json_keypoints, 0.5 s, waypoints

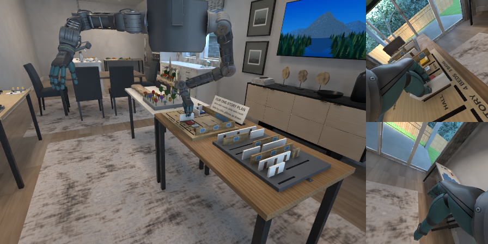R 391 -471 1207, 0 0 -100, 100 -1 0, 96, tips 15 -12 123, 21 106 124, 4 106 125, -13 107 122. L -85 73 902, 5 1 -100, -89 -44 -5, 3, tips 15 -39 125, 24 -56 125, 6 -57 126, -11 -43 56. Base. Camera 1227 17 1366, -93 2 -37, 1 100 2
{"right": {"points": [390.8, -471.4, 1326.7, 332.9, -470.9, 1206.7, 448.9, -471.7, 1206.8], "thumb": [15.0, -12.1, 123.1], "index": [21.1, 105.7, 124.2], "middle": [4.0, 106.3, 125.3], "ring": [-12.5, 106.7, 121.6]}, "left": {"points": [-90.3, 71.4, 1021.5, -95.0, 67.8, 901.1, -74.2, 78.1, 902.2], "thumb": [14.6, -38.6, 124.6], "index": [23.6, -56.5, 125.1], "middle": [6.3, -57.1, 125.7], "ring": [-10.7, -43.2, 55.7]}, "base": [0.0, 0.0, 0.000]}

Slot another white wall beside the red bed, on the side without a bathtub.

{"right": {"points": [390.7, -471.6, 1326.8, 332.8, -471.1, 1206.8, 448.8, -471.9, 1206.9]}, "left": {"points": [-95.2, 79.8, 1013.6, -95.7, 71.5, 893.4, -77.9, 80.4, 894.4], "thumb": [16.0, -53.2, 119.5], "index": [22.0, -48.5, 122.1], "middle": [5.8, -50.6, 123.1]}, "base": [-0.1, 0.1, 0.000]}
